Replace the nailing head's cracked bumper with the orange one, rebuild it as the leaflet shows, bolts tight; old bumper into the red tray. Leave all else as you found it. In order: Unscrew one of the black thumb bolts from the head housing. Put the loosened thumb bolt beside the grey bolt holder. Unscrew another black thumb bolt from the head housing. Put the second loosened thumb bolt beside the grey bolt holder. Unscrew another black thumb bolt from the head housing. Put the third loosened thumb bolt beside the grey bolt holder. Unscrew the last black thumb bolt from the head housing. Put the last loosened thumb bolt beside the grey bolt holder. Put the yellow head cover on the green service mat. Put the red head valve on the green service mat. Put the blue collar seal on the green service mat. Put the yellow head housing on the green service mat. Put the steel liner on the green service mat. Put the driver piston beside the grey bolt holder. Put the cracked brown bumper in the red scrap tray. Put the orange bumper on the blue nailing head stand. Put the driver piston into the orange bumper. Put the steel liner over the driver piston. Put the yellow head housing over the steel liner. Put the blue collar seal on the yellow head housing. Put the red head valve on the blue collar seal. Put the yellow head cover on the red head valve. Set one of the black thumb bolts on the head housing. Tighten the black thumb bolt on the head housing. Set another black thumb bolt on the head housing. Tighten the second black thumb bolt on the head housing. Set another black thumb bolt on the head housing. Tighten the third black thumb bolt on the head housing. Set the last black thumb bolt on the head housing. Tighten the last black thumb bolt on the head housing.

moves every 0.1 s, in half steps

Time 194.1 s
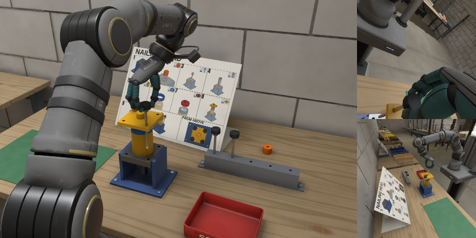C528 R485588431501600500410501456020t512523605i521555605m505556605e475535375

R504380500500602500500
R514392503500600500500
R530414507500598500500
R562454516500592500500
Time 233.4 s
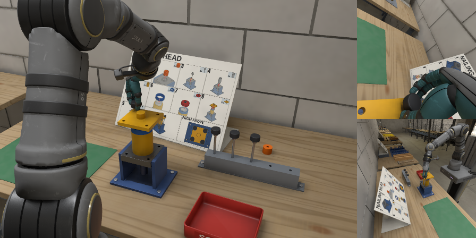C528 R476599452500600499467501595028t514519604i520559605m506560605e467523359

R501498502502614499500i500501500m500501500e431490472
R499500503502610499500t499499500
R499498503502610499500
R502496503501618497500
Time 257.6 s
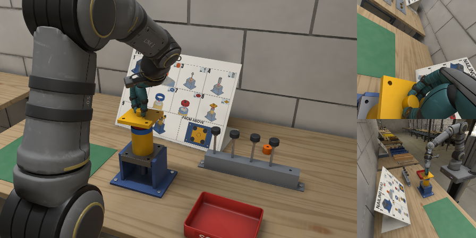C528 R480598442500600500450500587016t513525604i520553605m506554605e474521352

R463442504500492500500
R429466507500484500500
R401496508500478500500
R383524509500472500500
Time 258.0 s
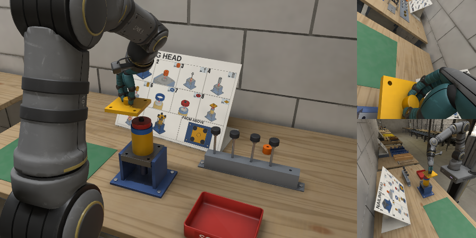C528 R470592443500600500444500583016t513525604i520553605m506554605e471520350

R382540510500472500500
R384554511501474502500e480512536
R389562511501474502500e480516543
R395570509501476502500
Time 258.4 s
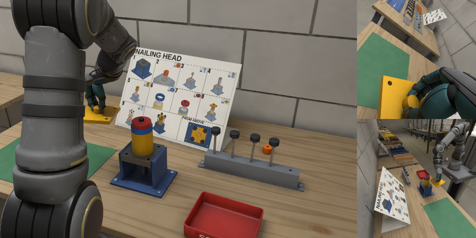C528 R450600445500600500431500572016t512525604i520553605m506554605e468522356

R398574507500476500500
R399578509500478500500
R399578509500478500500
R399578509501478502500
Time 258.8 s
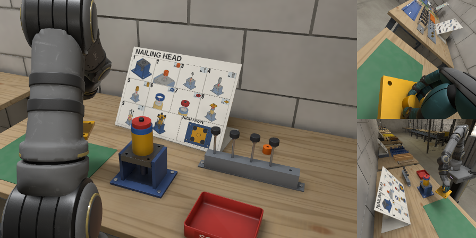C528 R432614446501600499422501562016t512525604i520553605m506554605e465527366

R398578507501476502500
R399578509501476502500
R399578509501476502500
R399576509503476501500t503520493
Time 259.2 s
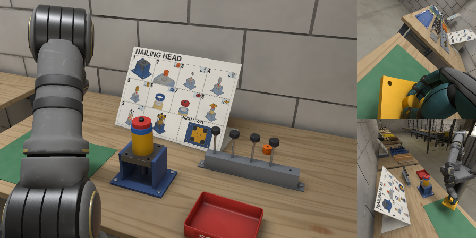C528 R414628448500600499414501550016t512525604i520553605m506554605e461537377

R403576507503478501500
R419578506501482502500
R444578505500488500500
R469564503
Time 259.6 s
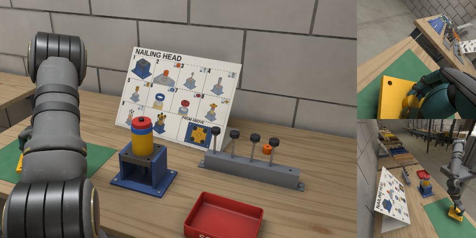C528 R399642449500600499408500540016t513525604i520553605m506554605e454549385

R489544502
R498522501501498502500
hold
hold
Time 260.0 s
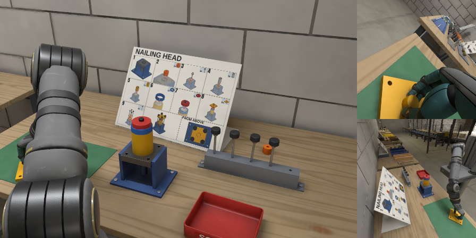C528 R397648449500600500408500539016t513525604i520553605m506554605e453553388

hold
Rt502515496i499492498m499492497
R502500499500498500500t501505499i500497499m500497499
Rt500499500i500501500m500501500
Ri500502500m500502500
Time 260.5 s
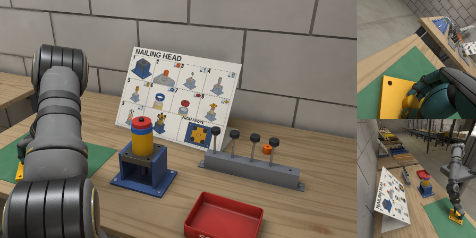C528 R397648449500600500407500538019t513523604i520554605m506554605e453554388

Rt500499500i499502500m500502500
R502496499t500498500i500502500m500502500
R503488501t500495500i500506500m500506500
R503480501t500494500
R503470501t500496500
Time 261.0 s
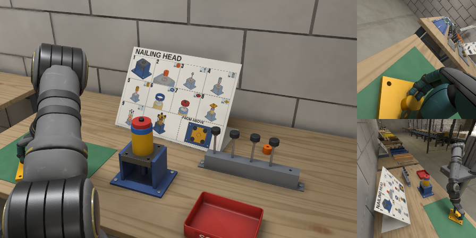C528 R397647449500600500407500538028t513519604i520560605m505560605e454553388

R502466499
R502472499
hold
hold
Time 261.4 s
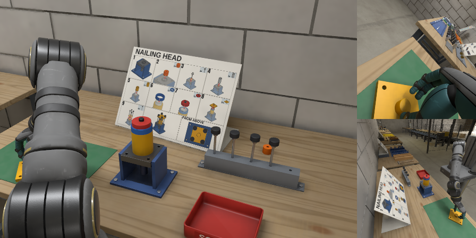C528 R397642449500600500407500538032t513517604i520561605m505561605e454550386

hold
R520484497500504500500t500498500i500503500m500503500
R542470495500510500500t500492500i500509500m500508500
R574446494500516500500t500487500i500514500m500513500e534442467
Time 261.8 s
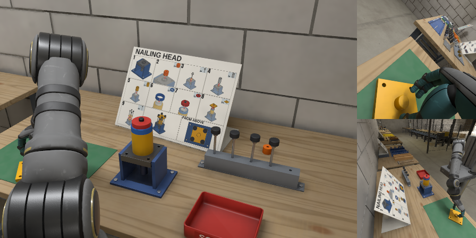C528 R401640449500600500409500541041t512513604i520566605m505566605e455548385

R596432492500522500500t500486500i500513500m500513500e540430454
R611422489500524500500
R616418489500526500500
R617418488500526500500
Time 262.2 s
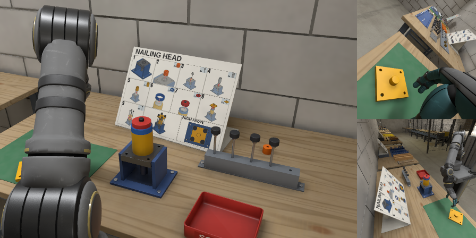C528 R420626447500600501416499553063t512501604i520577605m506577605e463536376

R617418488499526498500
R617418488497526499500
R617418488497528499500
R617418488498528501500
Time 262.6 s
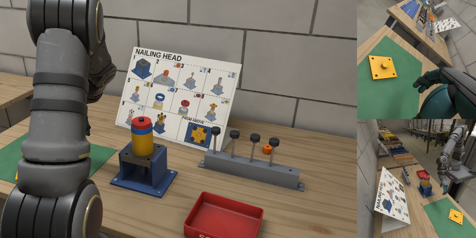C528 R439612445500600500425500566064t512501604i520577605m506577605e468526365

R620420488500528500500
R623428489500528500500
R627442489499528498500
R634462487497530499500
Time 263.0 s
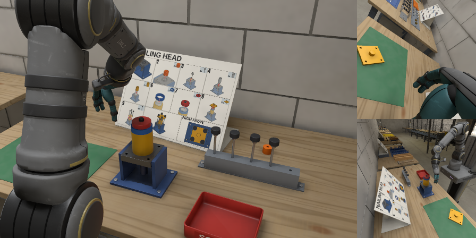C528 R461601443500600501438500578064t512501604i520577605m506577605e470522355

R634480487497530499500
R614494490500526500500
R586502494500518500500
R549502495500510500500
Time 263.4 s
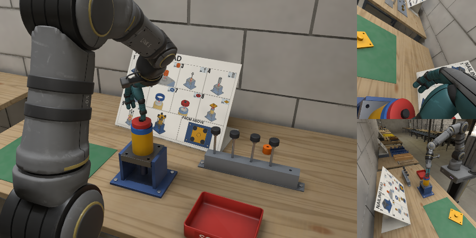C528 R479599442500600500449500586064t512501604i520577605m506577605e473521352

R522502498
hold
hold
hold
R501514502t500503500i500498500m500497500
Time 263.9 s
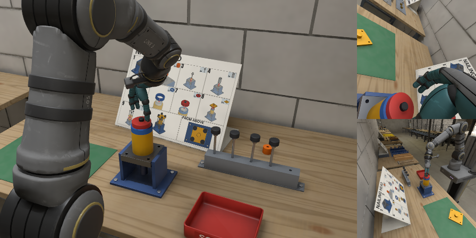C528 R481600441500600500450500587064t512501604i520577605m506577605e474521352

R501528502t500506500i500495500m500495500
R501540502m500495500
R503538501t500505500i500495500m500495500
R503526501t500505500i500495500m500495500
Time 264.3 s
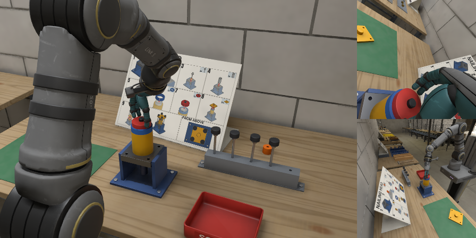C528 R481606442500600500450500587052t513507604i520571605m505571605e475522355

Rt500505500i500495500m500495500
Rt500505500i500495500m500495500
Rt500501500i500499500m500499500
Rt501508500i499497500m500497500
Rt501516498i499494499m500494498
Rt501521497i499491499m500491498
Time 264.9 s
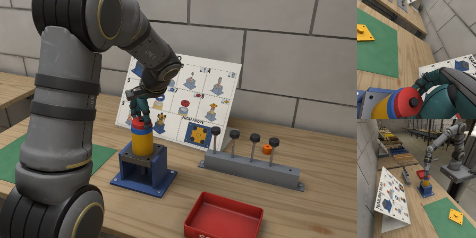C528 R481607442500600500450500587046t513510605i520568605m505568605e475522355

Rt501519497i499491499
Rt501520497i499489499m500489498
R501496502
R500478500
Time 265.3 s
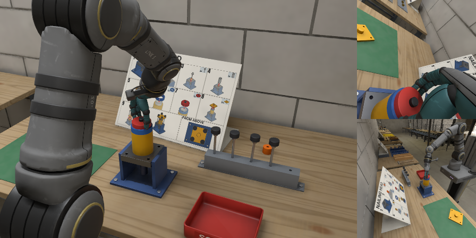C528 R481607442500600500450500587045t512510604i520567605m505568605e475522355

R497458499
R480446498500496500500
R457454499500490500500
R425480497500480500500
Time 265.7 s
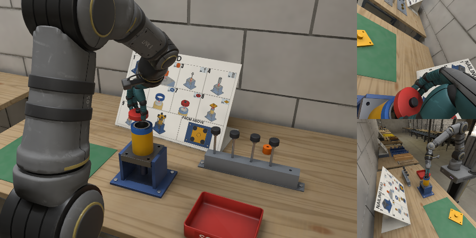C528 R478599442500600500449500586044t512510605i520567605m505568605e473521352

R408508496500476500500
R412522496500476500500
R430528497500482500500
R436542495500484500500
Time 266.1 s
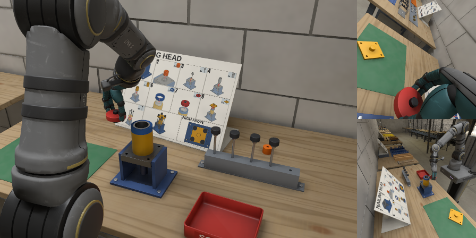C528 R463601441500600500438500578044t512510605i520567605m505567605e471521353

R432564498500482500500
R422584497501480502500
R418598497501478502500e495526555
R417602495501478502500e494532563
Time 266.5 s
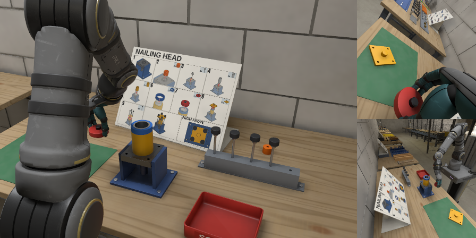C528 R450614440500600500429500571044t512510605i520567605m505567605e471524359

R414606495500478500500e496540569
R414604495500478500500
R416604494500478500500
R429602495500482500500
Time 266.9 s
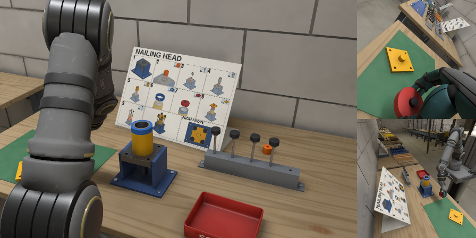C528 R435633440500600500420500560044t512510605i520567605m505567605e470531371

R444598497501486502500
R468578499501492502500
R486554500
R497526499
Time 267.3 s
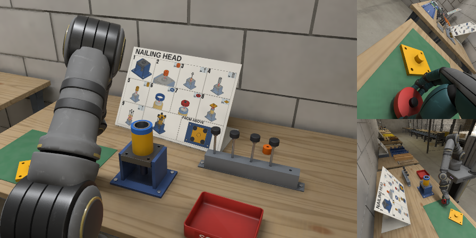C528 R428648439500600500416500555044t512510605i520567605m505567605e472541381

R502510499
hold
hold
hold
R503500501500498500500t501511499i499495499m500495499
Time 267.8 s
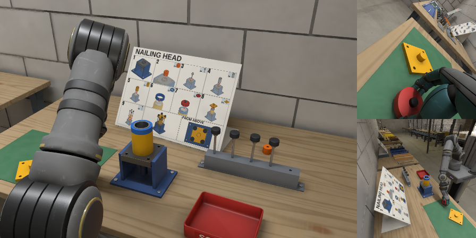C528 R427649439500600500417500555044t512510605i520567605m505567605e473542382

Rt501500500i500500501m500499500
Rt500499500i500501500m500501500
R500498500t500499500i500501500m500502500
R502488499t500498500i500502500m500502500
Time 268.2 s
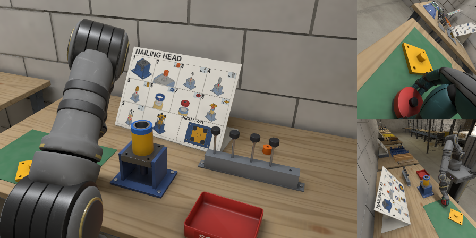C528 R428649439500600500416500554048t513508605i520569606m505569605e473542382

R502476499t500498500i500503500m500503500
R502464499t500493500i500507500m500506500
R500458500t500495500
R500468500
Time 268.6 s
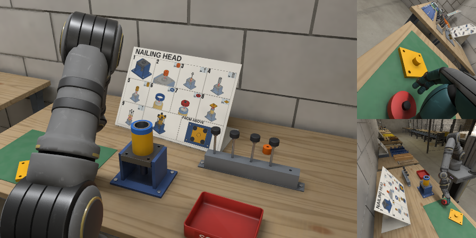C528 R427643439500600500416500554060t513503605i520576606m506575605e471539379

hold
hold
hold
R514480500500502500500t500497500i500503500m500504500
R532460501500508500500t500496500i500504500m500505500
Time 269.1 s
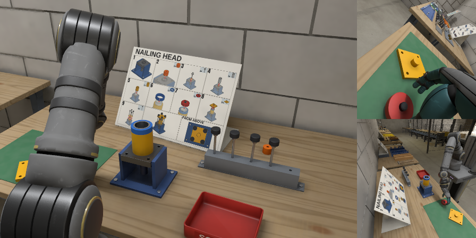C528 R428642439500600500416500554062t513502605i520577606m506576605e471537378

R556432503500514500500
R575412503500518500500
R586398502500522500500
R589394503500522500500
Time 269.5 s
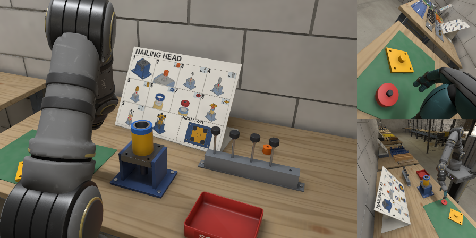C528 R439628440500600500422500562069t513498605i521580606m506580605e471529368

R589394503500524500500
R589396503498522501500
R582402503498522501500
R575412503497520499500
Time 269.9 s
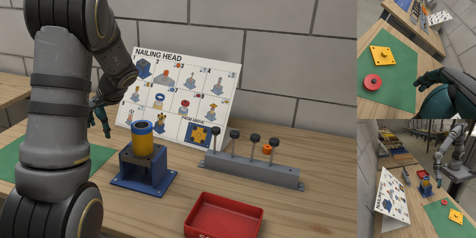C528 R454610440500600500431499572069t513498605i521580606m506580605e471522357

R568440502499518498500
R566470504500516500500
R580496504500520500500
R598508505500524500500
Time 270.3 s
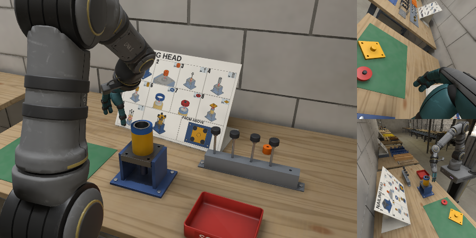C528 R466603441500600500439500579069t513498605i521580606m506580605e472521353

R598512505500526500500
R580510504500520500500
R548506501500512500500
hold
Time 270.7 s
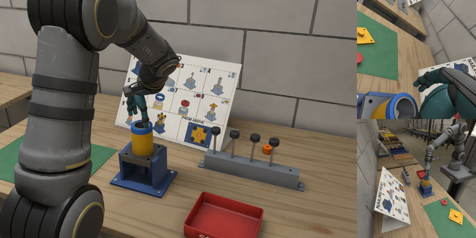C528 R480604442500600500450500586069t513498605i521580606m506580605e475522354

hold
hold
hold
R503510501t500505500i499496500m500495500
R503522501
